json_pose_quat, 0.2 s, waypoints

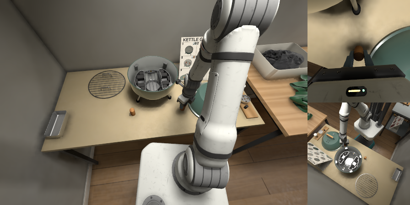R 438 -6 792, 0 0 -100, 71 -71 0, 29. Camera -6 154 1490, 54 3 -84, 6 -100 0
{"arm": {"position": [0.438, -0.006, 0.792], "rotation": [0.001, -0.923, -0.384, -0.003], "gripper": 0.029}}

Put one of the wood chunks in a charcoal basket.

{"arm": {"position": [0.438, -0.006, 0.827], "gripper": 0.020}}
